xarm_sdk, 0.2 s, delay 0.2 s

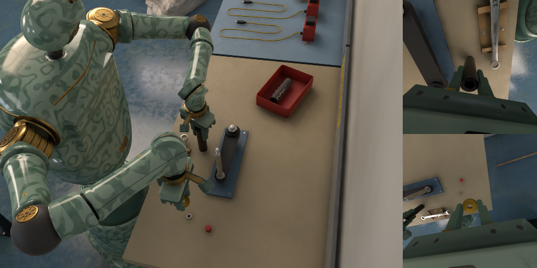R 448 -229 1080, 1 0 -100, -2 -100 0, 33. L 386 108 907, 0 1 -100, -92 40 1, 30. Base. Camera 705 -656 1955, -24 57 -78, 96 25 -11
right.set_servo_cartesian([448.1, -229.3, 1079.9, -179.7, -0.4, -1.2])
right.set_gripper_position(254)
left.set_servo_cartesian([385.5, 108.0, 907.4, 179.5, 0.5, -113.4])
left.set_gripper_position(235)
base.move(0.0, 0.0, 0.0)

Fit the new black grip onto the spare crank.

right.set_servo_cartesian([448.1, -229.3, 1080.1, -179.7, -0.4, -1.2])
right.set_gripper_position(177)
left.set_servo_cartesian([385.2, 108.1, 926.0, 179.5, 0.5, -113.4])
left.set_gripper_position(3)
